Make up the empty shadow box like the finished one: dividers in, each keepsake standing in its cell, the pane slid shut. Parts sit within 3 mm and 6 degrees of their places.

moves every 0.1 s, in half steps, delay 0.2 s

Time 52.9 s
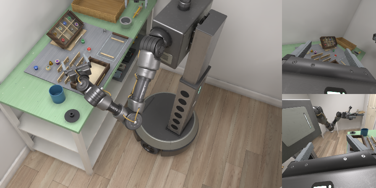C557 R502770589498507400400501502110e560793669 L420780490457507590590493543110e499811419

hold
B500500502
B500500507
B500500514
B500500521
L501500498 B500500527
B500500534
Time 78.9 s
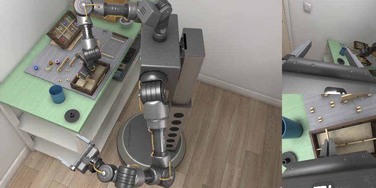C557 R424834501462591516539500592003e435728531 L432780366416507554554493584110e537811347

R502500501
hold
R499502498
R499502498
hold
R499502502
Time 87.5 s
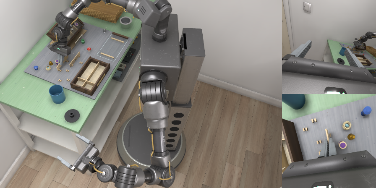C557 R385836528484591463408500539003e441742586 L432780366416507554554493584110e537811347

R535454487501538498500e516464517
R535470487501540498500
R535484487500538500500
R535490487500536500500
R535496487500538500500
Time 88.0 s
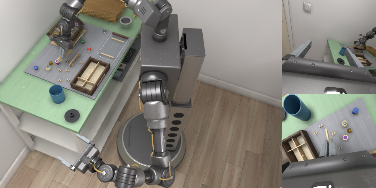C557 R392819526475592469422500563003e446730591 L432780366416507554554493584110e537811347

R537498488500538500500
R537500486500538500500
R537500488501538498500
R537500488501538498500
R537500488500540500500e482480453
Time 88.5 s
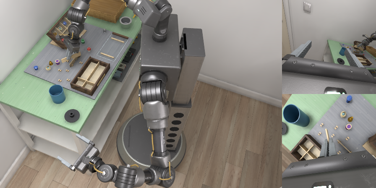C557 R402817522465591479448500585003e445728589 L432780366416507554554493584110e537811347

R537500488500540500500
R536500490500538500500
R539502488500538500500
R539502488501538498500
R536500490501540498500
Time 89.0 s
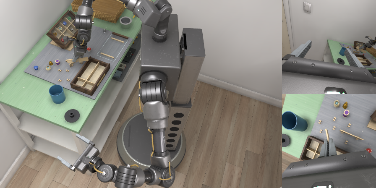C557 R412817519460591492481500598003e441724578 L432780366416507554554493584110e537811347

R536500490500540500500
R539506488500538500500e490478418
R541514489500538500500e495470407
R541532489501538498500e493494409
R534546489501534498500
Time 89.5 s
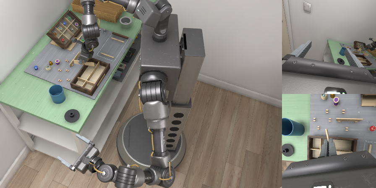C557 R422818516460591506516501599003e437720559 L432780366416507554554493584110e537811347

R521552493500522500500
R508546500
R504528501
R502510501
hold
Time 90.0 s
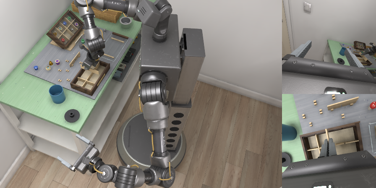C557 R429829514463591516539500592003e434725543 L432780365416507554554493584110e537811347

hold
R500508500
R500516500
R500514500
hold
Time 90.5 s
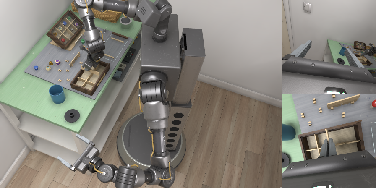C557 R429831514463591515538500592003e434727543 L432780365416507554554493584110e537811347

R502502499
hold
R499502502
R497502503
R498504501
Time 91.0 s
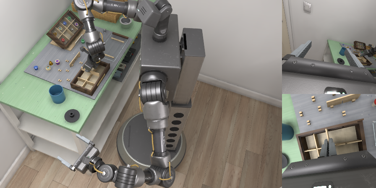C557 R429833514463591515538500592003e434729542 L432780366416507554554493584110e537811347

R500506500
R500508500
R500506500
R502504501
hold
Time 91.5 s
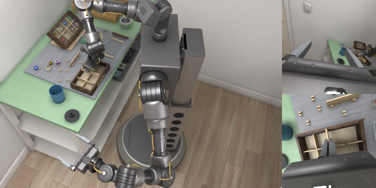C557 R429834514463591515538500592003e433730542 L432780366416507554554493584110e537811347

hold
R501500498
hold
R499502498
R498502499
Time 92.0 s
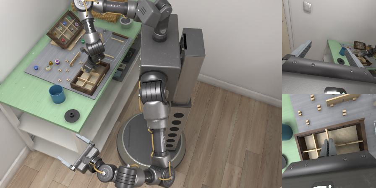C557 R429835514463591515538500592003e433731542 L432780366416507554554493584110e537811347

R498502501
R499504502
hold
R502502501
R502502501
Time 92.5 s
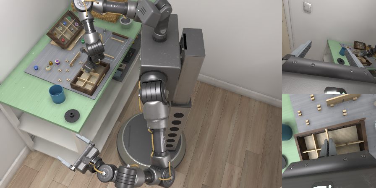C557 R429835514463592515538500592003e433731542 L432780366416507554554493584110e537811347

R500502500
hold
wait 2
R500508500
R502516501
R502514501
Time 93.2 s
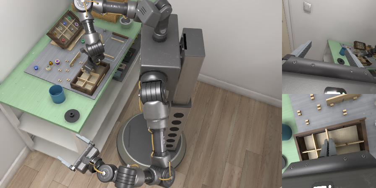C557 R429836514463591515538500592003e433732542 L432780366416507554554493584110e537811347

R500508500
R500504500
R499506502
R499512502
R500520500
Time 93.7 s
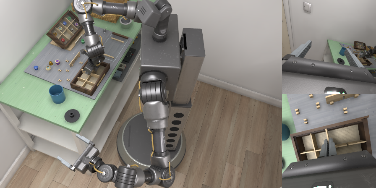C557 R429839514463591515538500592003e433734542 L432780366416507554554493584110e537811347

R500518500
R500510500
R500504500
R500502500500500500515
hold
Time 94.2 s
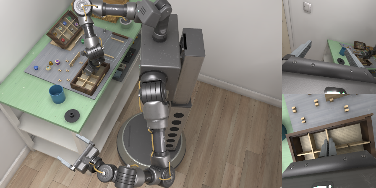C557 R429842514463592515538500592003e432738542 L432780366416507554554493584110e537811347

hold
hold
R502496501
R502480501
R499460502e505458505
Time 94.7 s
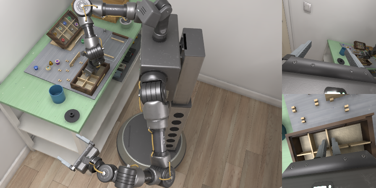C557 R429843514463592515538500592018e432738542 L432780366416507554554493584110e537811347

R494442507500492500500e509440521
R490432512501484498500e511436541
R484448520500474500500e511454557
R480472526500466500500
R477490529500464500500
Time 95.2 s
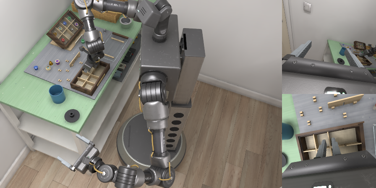C557 R428831515462592513533500594018e434727546 L432780365416507554554493584110e537811346

R478496527500464500500
R480500526500464500500
R480500526500464500500
R478500527500462500500
R480500527500462500500
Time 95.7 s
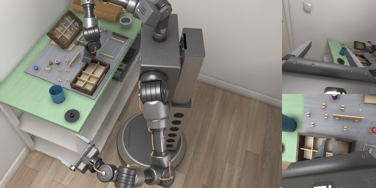C557 R422827522460592501502500600018e437726567 L432780366416507554554493584110e537811347

R480500526500462500500
R481500524500464500500
R480500526500464500500e534510564
R482500526500464500500
R482498526500464500500
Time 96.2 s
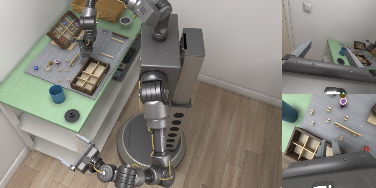C557 R417828529462592488468499595018e444730589 L432780366416507554554493584110e537811347

R482498526500462500500
R482500528500462500500
R482500528500462500500
R482500526500464500500
R482502526500464500500
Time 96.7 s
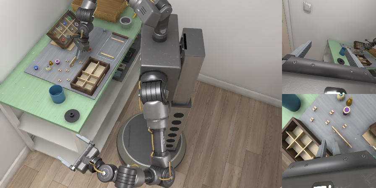C557 R412827536469592476439499579018e453733602 L432780366416507554554493584110e537811347

R482504526500464500500
R481506524500464500500e509514513
R482514520500464500500e501520504
R483522516501468498500
R484528506500478500500
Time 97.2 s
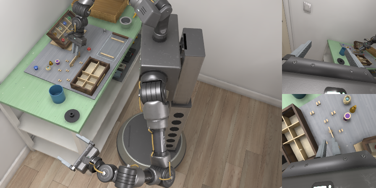C557 R407828542478592467416500555018e457735608 L432780366416507554554493584110e537811347

R488532497500488500500
R495522495
hold
hold
hold
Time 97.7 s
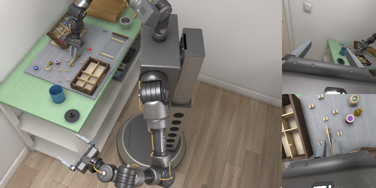C557 R404835544485592464408500539018e454739605 L432780366416507554554493584110e537811347

hold
R498518493
R496538486
R494546484
R494540486
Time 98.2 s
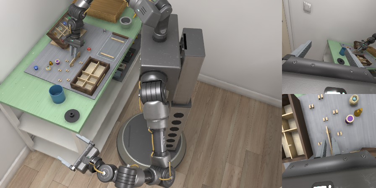C557 R403836543485592464408500539018e454740605 L432780366416507554554493584110e537811347

R494526490
hold
hold
R502500501500500500482
hold
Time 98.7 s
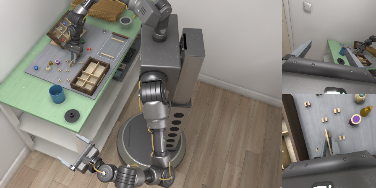C557 R402845540485592464408500539018e450746601 L432780366416507554554493584110e537811347

hold
hold
R500496500
R500478500
R500456500
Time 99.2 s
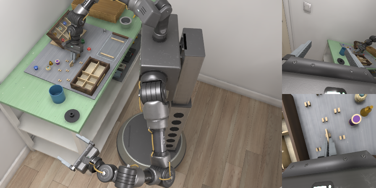C557 R402845540485592464408500539003e451746601 L432780366416507554554493584110e537811347

R502426499500502500500
R505408497500508500500
R512414493500520500500e519442514
R522434490500532500500e518454511
R524454488500536500500e512472508
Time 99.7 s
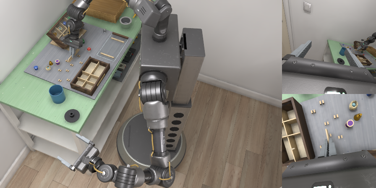C557 R403830540484592464409500541003e453738604 L432780366416507554554493584110e537811347

R524472488500536500500
R524484488500538500500
R526488489501538498500
R527492487501538498500
R525494486500538500500
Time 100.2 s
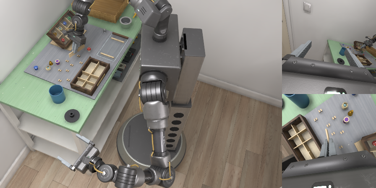C557 R409819537473592471427500568003e456730606 L432780366416507554554493584110e537811346

R526498489500538500500
R526500489500538500500
R526500489500538500500e475480457
R526500489500538500500e472476451
R528500489501538498500
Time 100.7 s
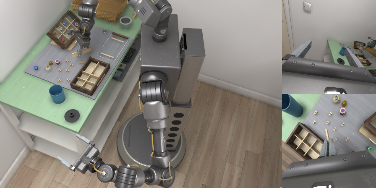C557 R416818534465592482454500589003e452727600 L432780366416507554554493584110e537811346

R528500489501538498500
R528500489500540500500
R528500489500540500500
R528502489500538500500
R528504489500538500500
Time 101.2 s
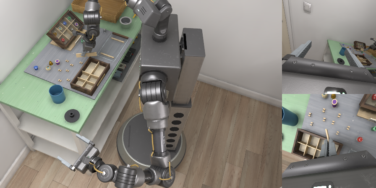C557 R423818531461592495488500599003e445722586 L432780366416507554554493584110e537811347

R530510490501538498500
R530516490501538498500e479492413
R528530489500538500500
R526542491500534500500
R516548494500522500500
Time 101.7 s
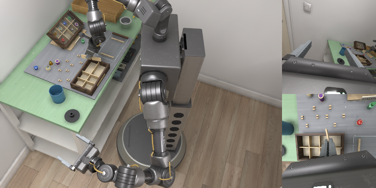C557 R431820528462592509522500597003e439718566 L432780366416507554554493584110e537811347

R506544500500510500500
R501528502
hold
hold
hold
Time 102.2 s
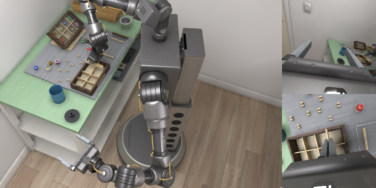C557 R434830527464592515539500592003e434727555 L432780366416507554554493584110e537811347

R501508498
R501516498
R500514500
R500506500
R502502499
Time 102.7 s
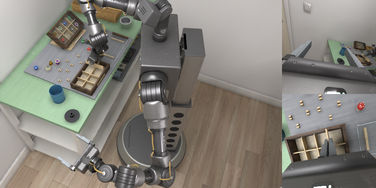C557 R434832527464592515539500592003e434728554 L432780366416507554554493584110e537811347

R502502499
R500502500
R498504501
R498506501
R500506500
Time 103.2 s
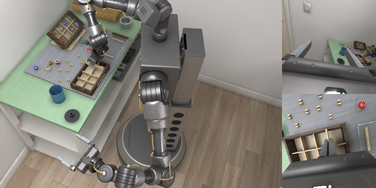C557 R435833527464592515539500592003e434729554 L432780366416507554554493584110e537811347

R502506501
hold
R501502502
R501502502
hold
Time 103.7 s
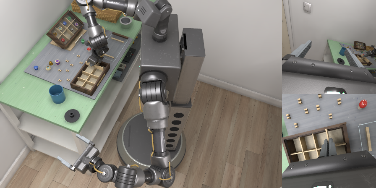C557 R434834527464592515539500592003e434731554 L432780366416507554554493584110e537811347

R501500498
R499502498
hold
hold
R498500501
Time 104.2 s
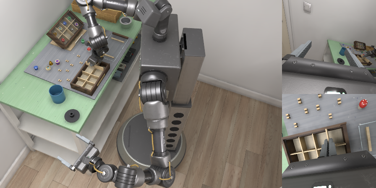C557 R434835527464592515539500592003e433731554 L432780366416507554554493584110e537811347

R499502502
hold
R502504501
R500504500
hold
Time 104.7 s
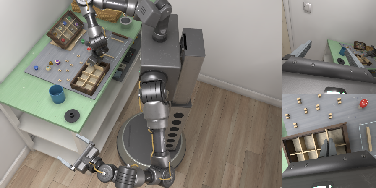C557 R434835527464592515539500592003e433732554 L432780366416507554554493584110e537811347

hold
hold
R500508500
R500516500
R502516501
R502508499
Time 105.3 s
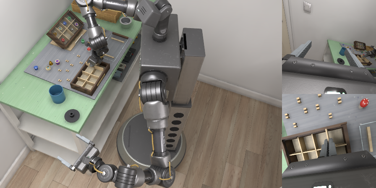C557 R434836527464592515539500592003e433733554 L432780366416507554554493584110e537811347

R500504500
R498504501
R499512502
R500520500
R501518498
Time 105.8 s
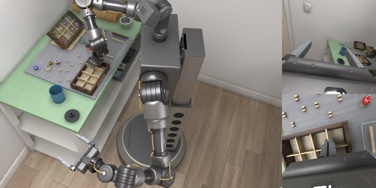C557 R434839527464592515539500592003e433736554 L432780366416507554554493584110e537811347

R500510500
R502504501
R502502501500500500515
R500502500
R500502500
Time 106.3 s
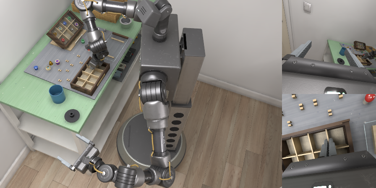C557 R434842527464592515539500592003e433739554 L432780366416507554554493584110e537811347

hold
R500496500
R500482500
R501462502e504456499
R499438512500496500500
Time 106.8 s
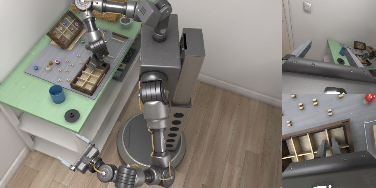C557 R434842527464592515539500592018e433739554 L432780366416507554554493584110e537811347

R499426527500490500500
R496444559499480498500
R494474588499470498500
R491494604499466498500
R491500606501464498520
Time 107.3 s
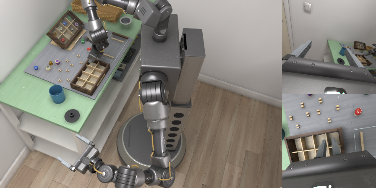C557 R434828532464592512532500595018e436725565 L432780365416507554554493584110e537811347

R492502600501464498500
R494504596501466498500e632552664
R487516590501468498500
R482532578500472500500
R481540546500482500500
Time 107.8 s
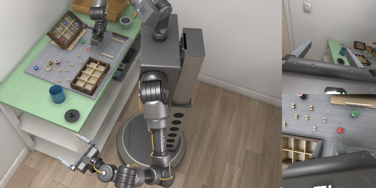C557 R431828559464593500501500600038e461734612 L432780366416507554554493584110e537811347

R485538517
R490522499
R497506497
hold
hold
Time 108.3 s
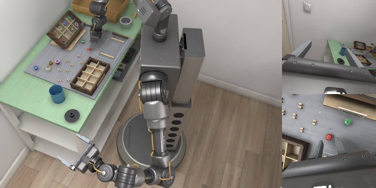C557 R427836570465594496487500599038e474743623 L432780366416507554554493584110e537811346

hold
hold
R492518498
R486538498
R484546499
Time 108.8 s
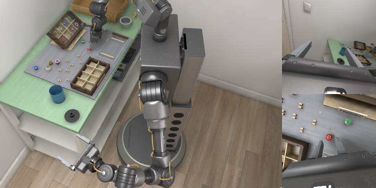C557 R427836570465593496487500599038e474743623 L432780366416507554554493584110e537811346

R484542499
R490526499
R498510499
hold
hold
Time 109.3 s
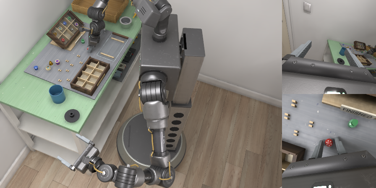C557 R424846569465593496487500599038e471749621 L432780366416507554554493584110e537811346

R500500500500500500485
hold
hold
hold
R500496500500500500496
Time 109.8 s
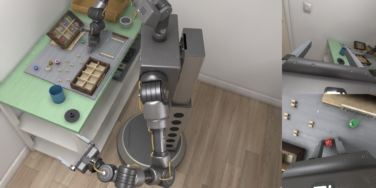C557 R424846569465593496487500599035e471749621 L432780366416507554554493584110e537811346

R500478500
R501456498e501470502
R501430488500496500500e504452499
R504416472500490500500e497444495
R507432440500478500500e475456478
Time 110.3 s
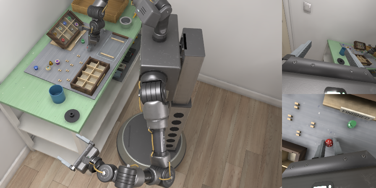C557 R424841569464593496487500599025e471746622 L432780366416507554554493584110e537811346

R508462413501468498500e455472462
R508484398501462498500e440484448
R509496396500462500500e439494443
R509500396500462500500e440496439
R511500397498462499500
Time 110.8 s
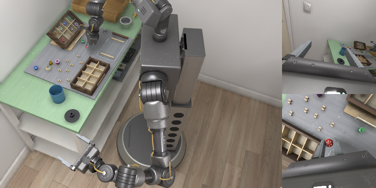C557 R426827552467594488466500594025e463737614 L432780366416507554554493584110e537812346

R513500396498462499500
R513500398500462500500
R511500397500462500500
R510500399498462499500e455500423
R511498397498462499500
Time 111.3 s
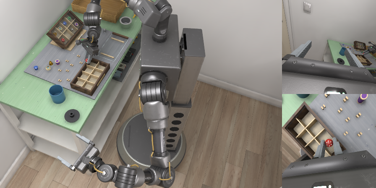C557 R429828525473594477436500576025e448737596 L432780366416507554554493584110e537812346

R512500399500462500500
R513504404500464500500
R511508410498466499500
R508518436498476499500
R504524464499486502500
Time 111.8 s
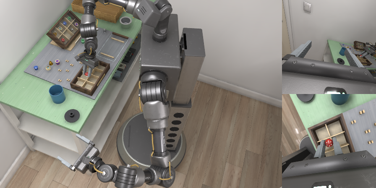C557 R432828498483594470413500550025e437738575 L432780366416507554554493584110e537811347

R502518486
hold
hold
hold
R500512500
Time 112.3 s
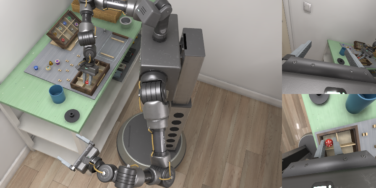C557 R433832488486593467408500539025e434742567 L432780366416507554554493584110e537811347

R502524501e499516498
R502538501e497526495
R499542502e498532499
R500538500e499534502
R502528501e499524502
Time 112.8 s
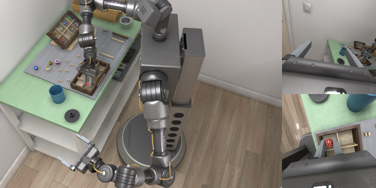C557 R433837488486593467408500539025e434745566 L432780366416507554554493584110e537811347

R501520502e501514498
R500510500
hold
R500502500498500499510
R499502502498500499505
